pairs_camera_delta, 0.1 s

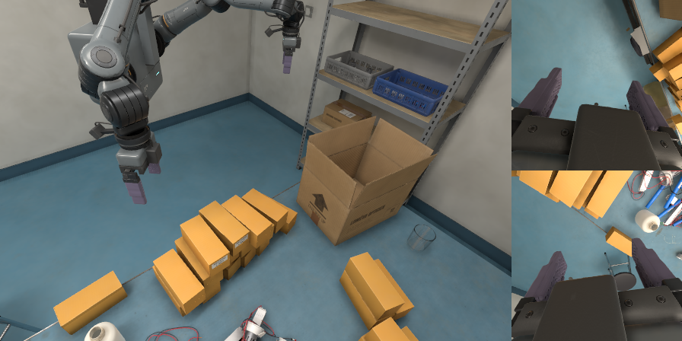R -263 31 669, -5 75 66, -5 66 -75, 94. L 131 -448 1182, -5 75 66, -5 66 -75, 94. Base. Camera 969, 5 -75 -66

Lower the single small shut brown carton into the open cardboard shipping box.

R: position x=+0 y=+0 z=+1 rotation rx=+0.0 ry=+0.1 rz=-0.1 | L: position x=+0 y=+0 z=+0 rotation rx=+0.1 ry=+0.0 rz=+0.0 | base forward=-8 left=-13 turn_left=+1.8
